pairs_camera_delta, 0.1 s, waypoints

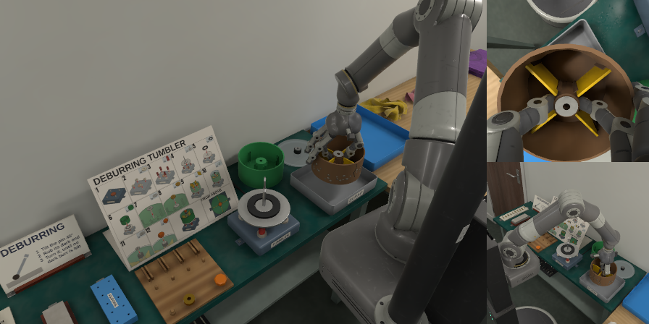R 321 -26 1374, 0 77 63, -100 0 1, 32, tips 0 -31 175, 30 99 174, 0 24 177, -30 98 175. Base. Camera 1812, -1 -77 -64

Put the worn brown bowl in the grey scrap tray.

position x=+4 y=+14 z=+15 rotation rx=+0.6 ry=-0.1 rz=-0.1 grip=-14 thumb thumb_x=+0 thumb_y=+25 thumb_z=-10 index index_x=+0 index_y=-4 index_z=+2 middle middle_x=+0 middle_y=-37 middle_z=-18 ring ring_x=+0 ring_y=-3 ring_z=+1 | base forward=+1 left=+0 turn_left=+0.0
